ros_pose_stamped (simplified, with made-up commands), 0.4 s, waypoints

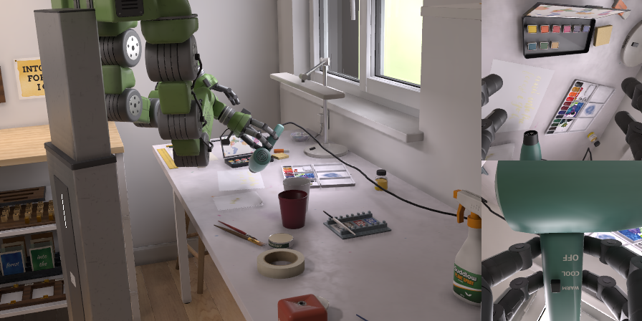R 510 52 153, 63 -54 -56, 27 82 -50, 29, tips 18 -22 146, 18 23 146, -18 23 146, -18 -22 146. L 517 381 208, 43 -27 -86, 89 -3 45, 109, tips 19 63 147, 18 -62 147, -18 -63 146, -18 63 147. Base. Camera -527 -1574 649, 48 84 -27, 86 -51 -5
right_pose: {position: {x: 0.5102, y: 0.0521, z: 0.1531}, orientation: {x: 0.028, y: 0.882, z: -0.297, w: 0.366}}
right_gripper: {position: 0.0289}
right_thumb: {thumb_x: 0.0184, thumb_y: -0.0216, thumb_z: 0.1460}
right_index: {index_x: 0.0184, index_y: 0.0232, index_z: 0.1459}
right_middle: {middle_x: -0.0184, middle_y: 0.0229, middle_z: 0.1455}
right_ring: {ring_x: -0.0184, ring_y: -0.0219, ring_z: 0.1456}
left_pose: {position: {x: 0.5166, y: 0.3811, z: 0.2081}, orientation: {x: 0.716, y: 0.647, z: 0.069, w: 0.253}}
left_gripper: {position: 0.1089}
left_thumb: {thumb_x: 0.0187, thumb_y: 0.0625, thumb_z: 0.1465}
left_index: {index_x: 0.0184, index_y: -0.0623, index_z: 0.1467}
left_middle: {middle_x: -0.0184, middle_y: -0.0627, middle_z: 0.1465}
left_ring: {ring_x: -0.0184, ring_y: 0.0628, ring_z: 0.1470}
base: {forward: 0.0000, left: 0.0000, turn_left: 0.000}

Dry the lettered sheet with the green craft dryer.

right_pose: {position: {x: 0.5065, y: 0.0463, z: 0.1537}, orientation: {x: 0.027, y: 0.882, z: -0.297, w: 0.366}}
right_gripper: {position: 0.0142}
right_thumb: {thumb_x: 0.0184, thumb_y: 0.0095, thumb_z: 0.1310}
right_index: {index_x: 0.0194, index_y: -0.0236, index_z: 0.1160}
right_middle: {middle_x: -0.0174, middle_y: -0.0240, middle_z: 0.1146}
right_ring: {ring_x: -0.0174, ring_y: 0.0232, ring_z: 0.1167}
left_pose: {position: {x: 0.5164, y: 0.3812, z: 0.2082}, orientation: {x: 0.716, y: 0.647, z: 0.069, w: 0.253}}
left_gripper: {position: 0.1090}
left_thumb: {thumb_x: 0.0186, thumb_y: 0.0627, thumb_z: 0.1465}
left_index: {index_x: 0.0184, index_y: -0.0627, index_z: 0.1467}
left_middle: {middle_x: -0.0184, middle_y: -0.0626, middle_z: 0.1462}
left_ring: {ring_x: -0.0184, ring_y: 0.0631, ring_z: 0.1469}
base: {forward: -0.0002, left: -0.0002, turn_left: 0.000}
